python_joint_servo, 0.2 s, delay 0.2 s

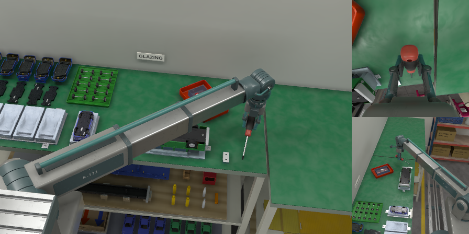R joints 52 90 201 201 0 -91 138, 584 -676 66, -1 0 -100, -16 -99 0, 29. Torso joints 599. Base. Camera -562 -425 1337, 67 2 -74, 9 -99 5
arm.servo_j([0.900, 1.576, 0.201, 0.201, -0.006, -1.581, 2.404])
arm.gripper.move(0.029)
torso.move(0.599)
base.move(0.000, 0.000, 0.000)

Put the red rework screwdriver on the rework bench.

arm.servo_j([0.890, 1.522, 0.207, 0.207, -0.002, -1.522, 2.416])
arm.gripper.move(0.023)
